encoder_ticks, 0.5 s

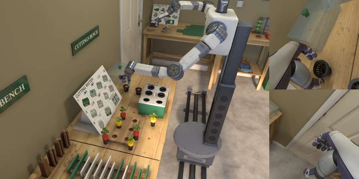R joints 101 85 -96 119 -108 64 -141, 500 -384 1181, 0 0 -100, 100 0 0, 65, tips 15 7 125, 21 87 125, 4 87 125, -12 88 122, -27 88 109. L joints 40 25 -35 58 63 -55 -40, 660 215 876, 1 -1 -100, -71 71 -1, 58, tips 15 -10 124, 23 -83 126, 7 -83 125, -10 -40 66, -21 -39 60. Torso joints 841. Base. Camera 230 1631 1771, 21 -81 -54, -97 -26 2
3200,3012,961,3401,814,2780,439,65,15,7,125,21,87,125,4,87,125,-12,88,122,-27,88,109,2499,2332,1650,2711,2761,1425,1588,58,15,-10,124,23,-83,126,7,-83,125,-10,-40,66,-21,-39,60,841,0,0,2048

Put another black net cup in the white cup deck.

3200,3012,961,3401,814,2780,439,65,15,7,125,21,87,125,4,88,125,-12,88,122,-28,90,109,2498,2311,1649,2660,2763,1452,1552,58,15,-10,124,23,-83,126,7,-83,125,-10,-40,66,-21,-39,60,841,0,0,2048
